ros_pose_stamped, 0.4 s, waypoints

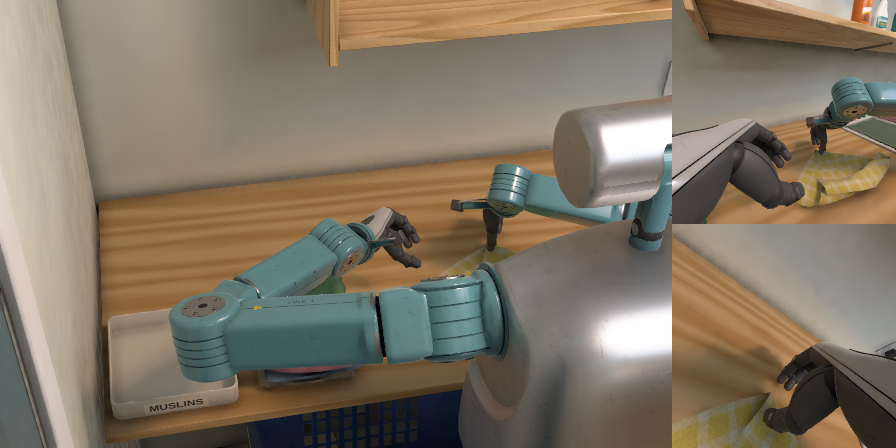R 576 -30 35, 0 0 -100, 93 -38 0, 38, tips 15 20 124, 21 73 125, 4 73 126. L 430 172 158, 1 -67 -74, -98 13 -14, 34, tips 15 -22 124, 21 -71 125, 4 -71 125. Base. Camera -742 553 1234, 75 -16 -64, -20 -98 1
right_pose: {position: {x: 0.5758, y: -0.0298, z: 0.0354}, orientation: {x: 0.830, y: 0.558, z: 0.001, w: 0.000}}
right_gripper: {position: 0.0381}
right_thumb: {thumb_x: 0.0148, thumb_y: 0.0201, thumb_z: 0.1241}
right_index: {index_x: 0.0211, index_y: 0.0730, index_z: 0.1253}
right_middle: {middle_x: 0.0043, middle_y: 0.0734, middle_z: 0.1258}
left_pose: {position: {x: 0.4300, y: 0.1718, z: 0.1577}, orientation: {x: 0.595, y: -0.718, z: 0.283, w: 0.226}}
left_gripper: {position: 0.0338}
left_thumb: {thumb_x: 0.0154, thumb_y: -0.0224, thumb_z: 0.1245}
left_index: {index_x: 0.0210, index_y: -0.0714, index_z: 0.1253}
left_middle: {middle_x: 0.0042, middle_y: -0.0711, middle_z: 0.1252}
base: {forward: 0.0000, left: 0.0000, turn_left: 0.000}

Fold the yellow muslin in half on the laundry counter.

right_pose: {position: {x: 0.5732, y: -0.0311, z: 0.0165}, orientation: {x: 0.838, y: 0.546, z: 0.000, w: 0.000}}
right_gripper: {position: 0.0382}
right_thumb: {thumb_x: 0.0148, thumb_y: 0.0198, thumb_z: 0.1244}
right_index: {index_x: 0.0211, index_y: 0.0728, index_z: 0.1258}
right_middle: {middle_x: 0.0043, middle_y: 0.0742, middle_z: 0.1256}
left_pose: {position: {x: 0.4300, y: 0.1719, z: 0.1576}, orientation: {x: 0.595, y: -0.718, z: 0.283, w: 0.226}}
left_gripper: {position: 0.0348}
left_thumb: {thumb_x: 0.0156, thumb_y: -0.0218, thumb_z: 0.1247}
left_index: {index_x: 0.0211, index_y: -0.0710, index_z: 0.1257}
left_middle: {middle_x: 0.0041, middle_y: -0.0719, middle_z: 0.1260}
base: {forward: 0.0001, left: 0.0001, turn_left: 0.000}
